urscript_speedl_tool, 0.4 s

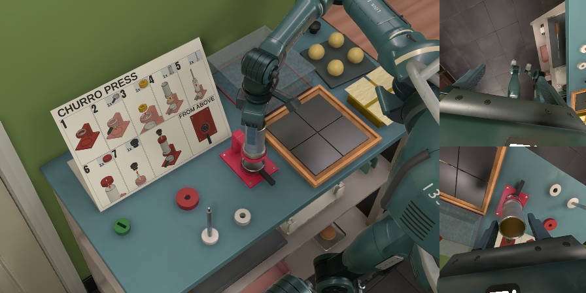R 78 1076 824, 0 100 0, -25 0 -97, 62. L 89 979 287, 0 100 0, -8 0 100, 110. Base. Camera 1242, 0 81 58, 100 0 0

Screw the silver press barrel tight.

speedl(in_tool([0.000, 0.000, 0.000, 0.00, 0.00, -0.01]), a=5) # right
rq_move(205) # right
speedl(in_tool([0.000, 0.000, 0.000, 0.00, 0.00, 0.00]), a=5) # left
rq_move(0) # left
set_base([0.000, 0.000, 0.000])
